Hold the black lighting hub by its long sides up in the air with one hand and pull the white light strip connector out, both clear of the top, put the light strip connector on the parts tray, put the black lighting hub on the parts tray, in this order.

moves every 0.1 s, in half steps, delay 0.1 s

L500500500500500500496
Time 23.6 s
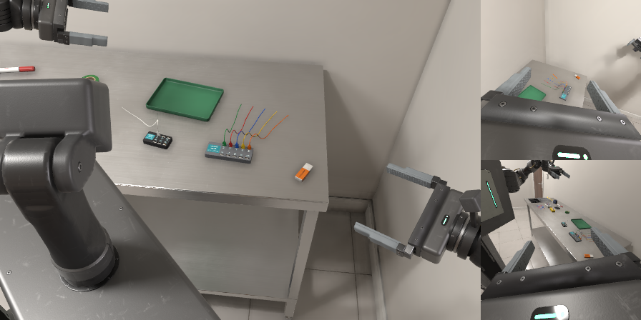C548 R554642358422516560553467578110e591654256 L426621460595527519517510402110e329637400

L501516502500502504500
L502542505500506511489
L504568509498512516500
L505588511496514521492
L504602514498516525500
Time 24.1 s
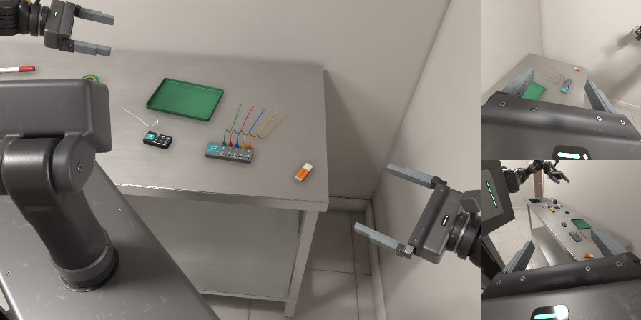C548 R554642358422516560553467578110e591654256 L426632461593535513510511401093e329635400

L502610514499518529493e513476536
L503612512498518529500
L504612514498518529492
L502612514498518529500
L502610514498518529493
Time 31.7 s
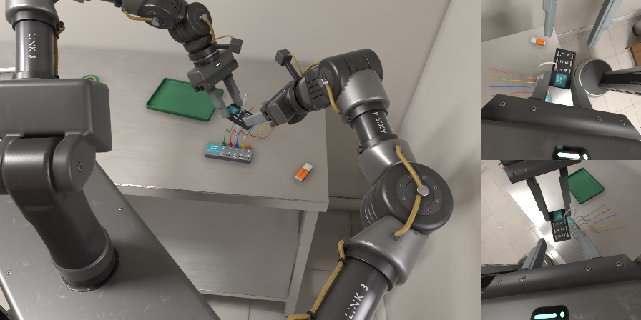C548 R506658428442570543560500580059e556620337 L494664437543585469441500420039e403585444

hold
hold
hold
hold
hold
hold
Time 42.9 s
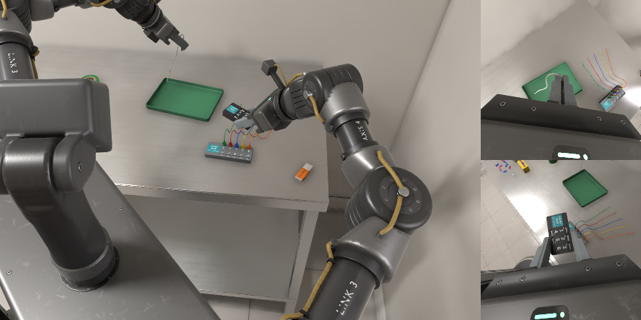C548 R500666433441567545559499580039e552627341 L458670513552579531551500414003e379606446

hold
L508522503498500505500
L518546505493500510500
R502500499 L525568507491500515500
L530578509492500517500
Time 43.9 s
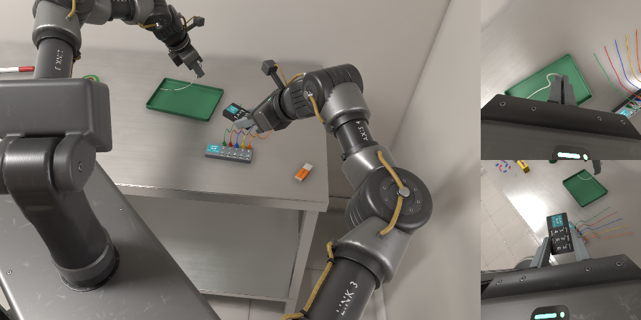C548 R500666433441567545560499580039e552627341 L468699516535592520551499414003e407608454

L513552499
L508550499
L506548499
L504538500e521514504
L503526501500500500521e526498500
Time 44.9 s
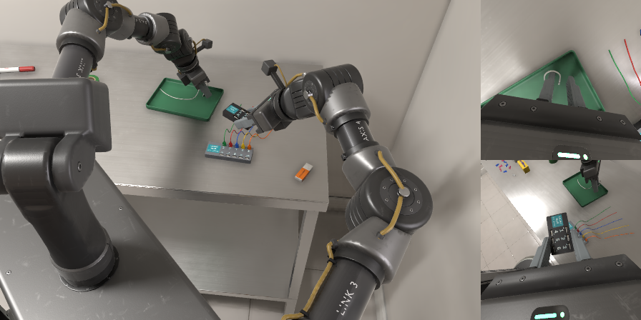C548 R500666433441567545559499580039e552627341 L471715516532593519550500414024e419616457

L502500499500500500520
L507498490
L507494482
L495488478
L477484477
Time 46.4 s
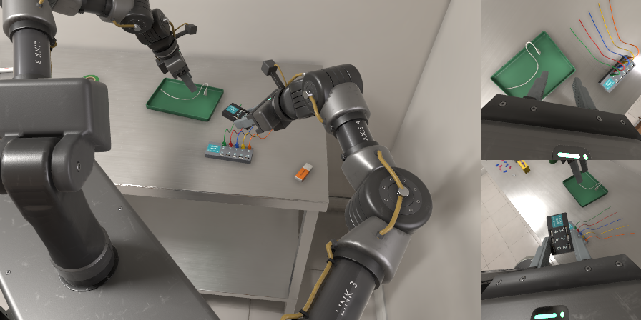C548 R500666433441567545559499580039e552627341 L463689494539592512532499405049e396596448

L527434423498538496500
L527434423498538496504
L527436423498538495500
L527434423499540494500e486472478
L528434420500538496500
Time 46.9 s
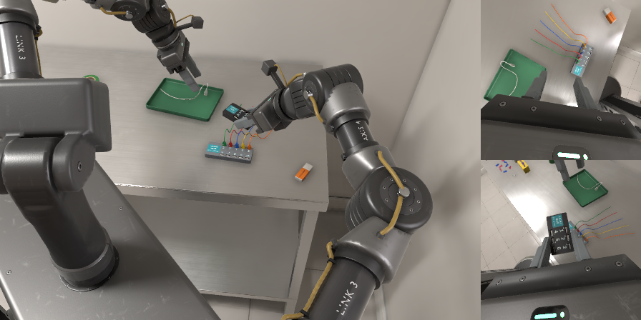C548 R500666433441567545559499580039e552627341 L470672474544590497498498400053e391586441

L531434416498538496503
L536440417498538495500
L540450421498538495500
L542462427500538496500
L544474435500536496504
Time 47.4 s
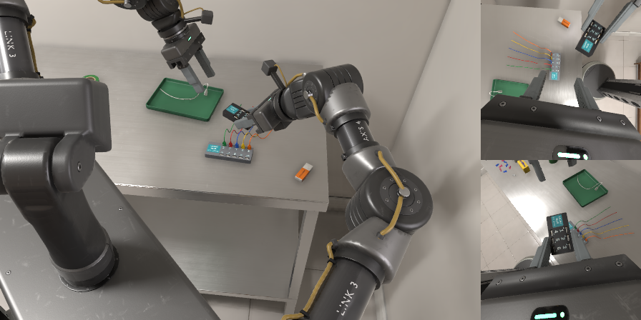C548 R500666433441567545559499580039e552627341 L479657453545588482464499407056e390578436

L542486447498532496500
L539494459498528495500
L530500469498520496500
L520502480498514496500
L510502489499508498500
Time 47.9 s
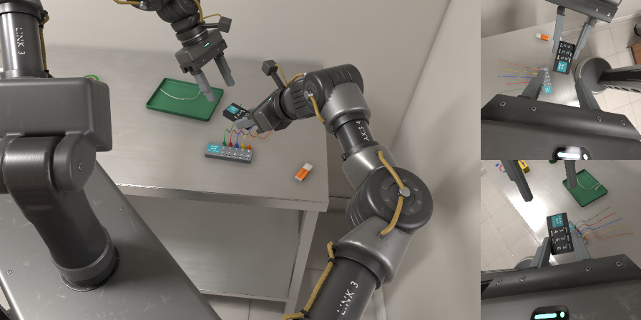C548 R500666433441567545560499580039e552627341 L488655442542586471442500418060e399575436

hold
hold
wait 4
L500498500
hold
L500500500
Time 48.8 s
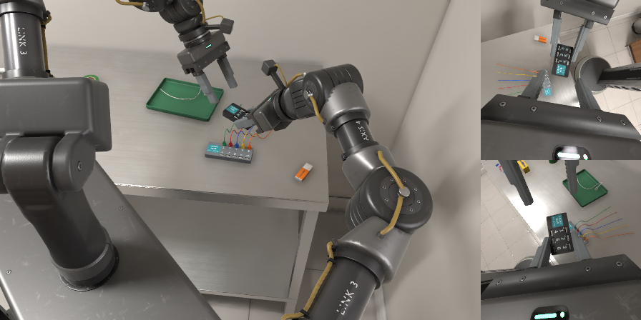C548 R500666433441567545559499580039e552627341 L489655441542586470440500420060e401575436

hold
L500502500
L508514494
L516528486499500498500
L520534485
L517534488
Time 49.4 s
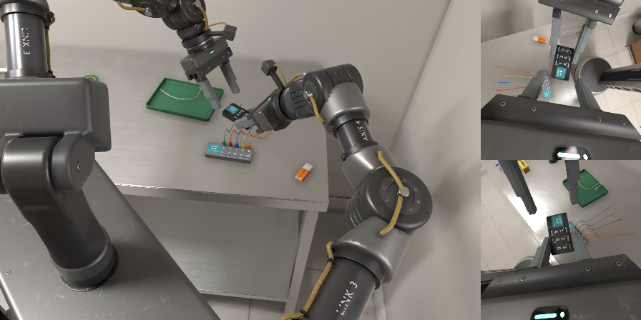C548 R500666433441567545560499580039e552627341 L491659439542585469440500420060e402576437

L513528490
L511522491
L506510493
L501502497502500499500
hold
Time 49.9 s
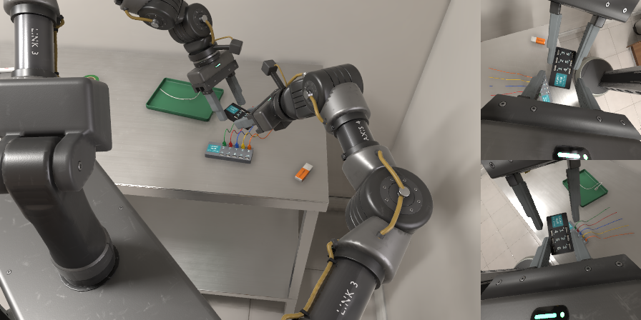C548 R500666433441567545559499580039e552627341 L494665437542585469440501420060e407578440

L500500500500500500460
L500500500500500500460
L500500500500500500460
L500500500500500500460
L500498500500500500460
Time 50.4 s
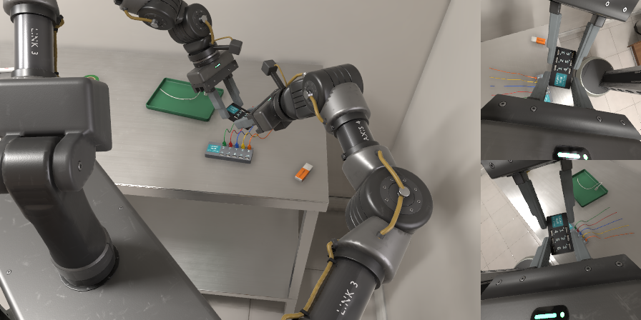C548 R500666433441567544559499580039e552627341 L494665437542585470440501420040e406578440

hold
R500500500502500499517
hold
hold
R499500498500500500500
R501496497
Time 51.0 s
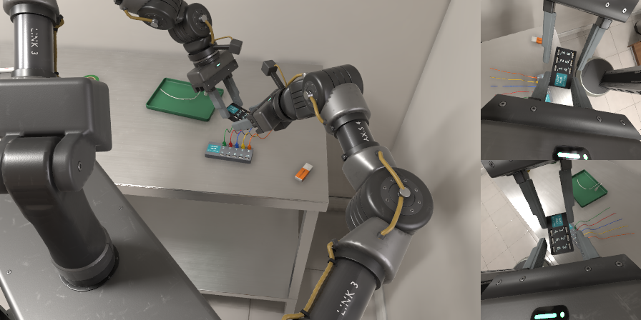C548 R500666433441567545559498580056e553627341 L494665437542585470440501420039e406578440

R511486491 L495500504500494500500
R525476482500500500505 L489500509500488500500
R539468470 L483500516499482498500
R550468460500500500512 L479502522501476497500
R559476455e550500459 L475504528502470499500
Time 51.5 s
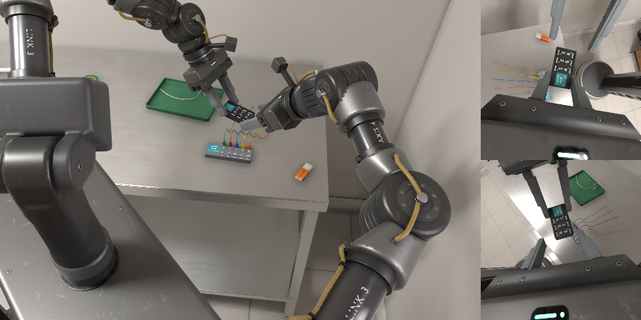C548 R506661428441567545560499580068e557625337 L491665440546585474449501414039e403579440

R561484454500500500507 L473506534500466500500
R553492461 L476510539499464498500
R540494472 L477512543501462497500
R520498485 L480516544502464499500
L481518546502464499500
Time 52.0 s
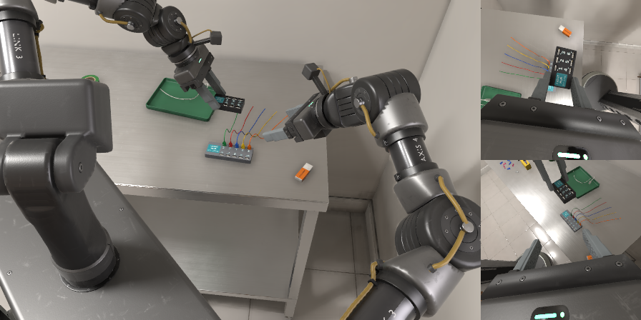C548 R519658418441567545560498580080e568625327 L485667450553584490479502402039e392583440

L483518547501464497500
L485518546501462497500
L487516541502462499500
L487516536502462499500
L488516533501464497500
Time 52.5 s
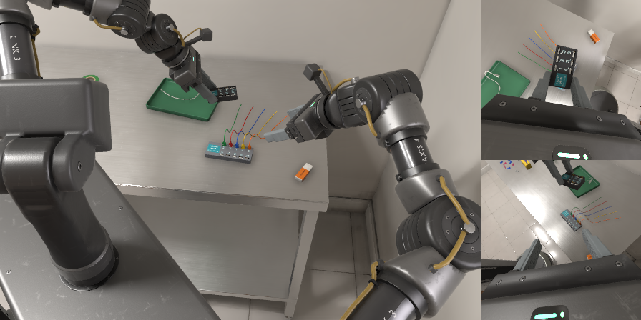C548 R519658418441567545560498580080e568625327 L481672462554584509513503401039e389586441

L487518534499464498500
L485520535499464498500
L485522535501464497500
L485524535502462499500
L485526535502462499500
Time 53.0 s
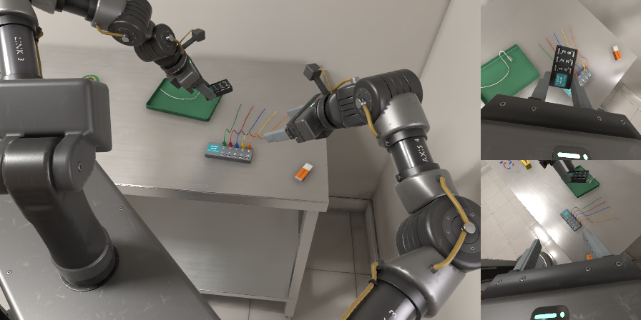C548 R519658418441567545560498580080e568625327 L477678471550583527545502411039e390588442

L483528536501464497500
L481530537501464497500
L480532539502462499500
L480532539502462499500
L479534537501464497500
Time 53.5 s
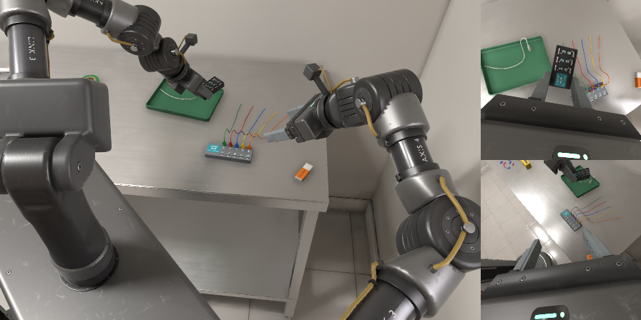C548 R519658418441567545560498580080e568625327 L473686482538582543573502431039e396589445

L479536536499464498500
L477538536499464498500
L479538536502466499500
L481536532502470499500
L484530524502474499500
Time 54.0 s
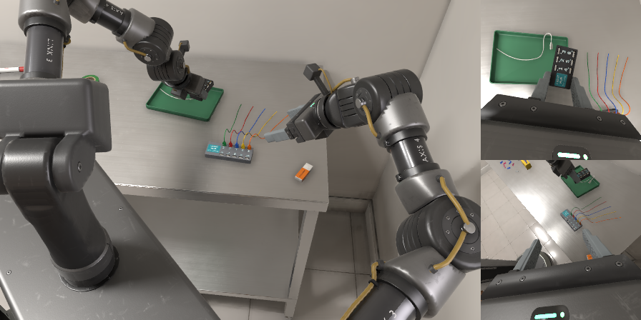C548 R519658418441567545560498580080e568625327 L467696491524581553591501458039e406593449

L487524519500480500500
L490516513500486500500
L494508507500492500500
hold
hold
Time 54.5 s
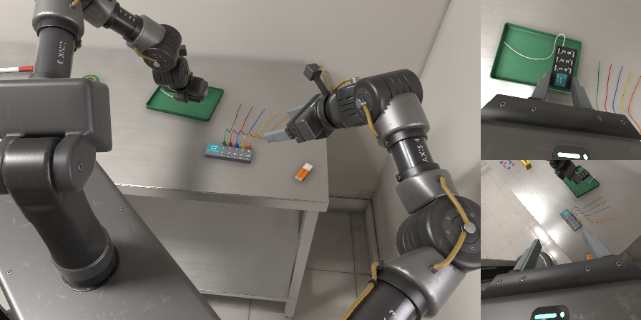C548 R519658418441567545560498580080e568625327 L464701495517581556596500471039e412596451

hold
L499516503492500501500
L501532506486500504500
L501540508485500505500
L501540506485500505500
L501538502490500502500
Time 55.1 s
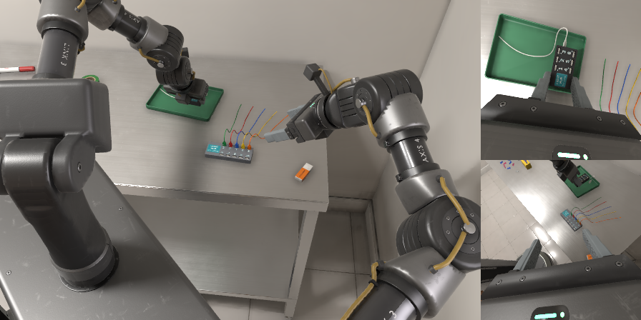C548 R519658418441567545560498580080e568625327 L465706497515586550596500471039e415599452

L500536500
L500532500
L500524500500500500515
L500512500
hold
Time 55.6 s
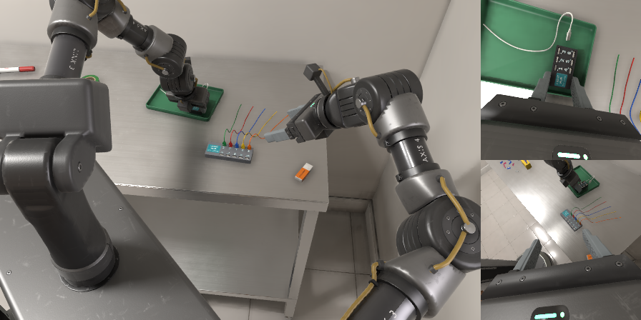C548 R519658418441567545560498580080e568625327 L464715497514588546596500471041e418605454

hold
L499496498
L498486495
L496470491
L495452485
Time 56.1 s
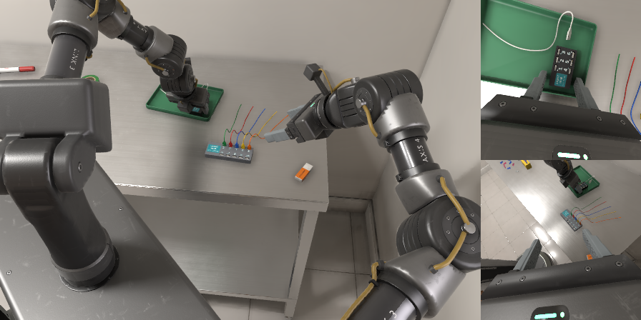C548 R519658418441567545560498580080e568625327 L464715497514588546596500471054e417604454

L495440478500500500508
L492428471
L489420465500500500516
L488416462
L488418464500500500506
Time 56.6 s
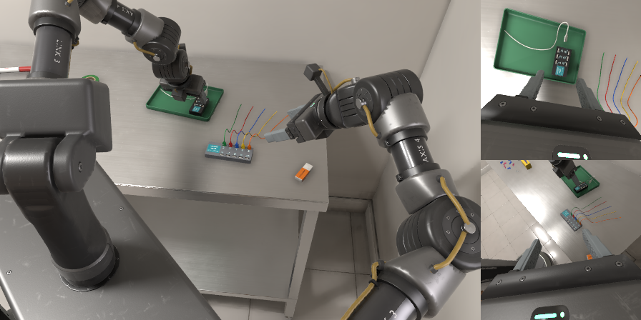C548 R519658418441567545560499580080e568625327 L463698491514588546596500471070e410593449

L490426467
L492438471499500503504
L494452476
L495464483
L496480491
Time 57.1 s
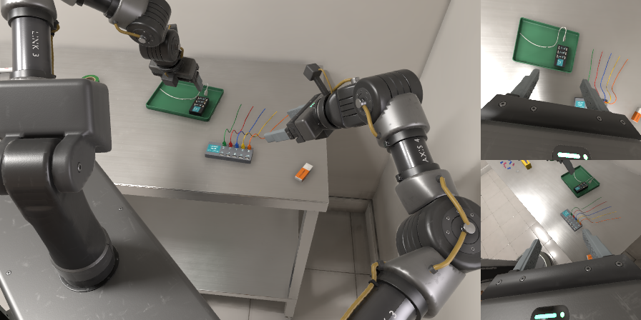C548 R519658418441567545560498580080e568625327 L460680482514588546596500471080e403581441

L499492498
hold
hold
hold
hold
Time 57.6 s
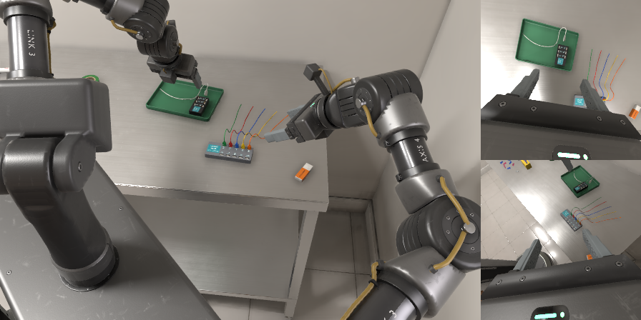C548 R519658418441567545560498580080e568625327 L460678481514588546596500471080e402579439

hold
hold
hold
hold
hold
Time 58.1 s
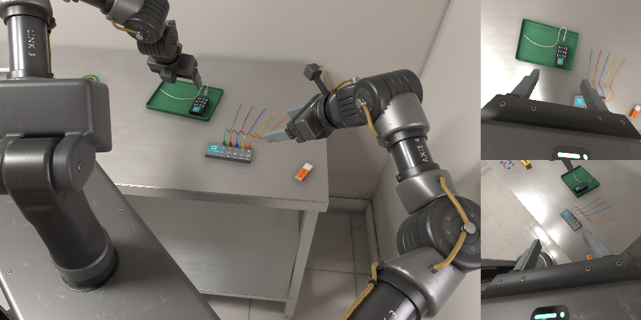C548 R519658418441567545560498580080e568625327 L460678481514588546596500471080e402579439

hold
hold
hold
hold
hold
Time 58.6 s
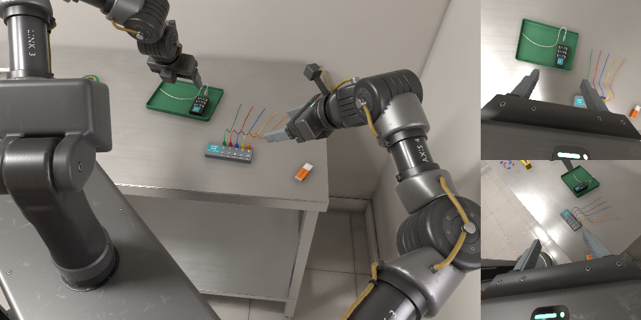C548 R519658418441567545560498580080e568625327 L460678481514588546596500471080e402579439

done
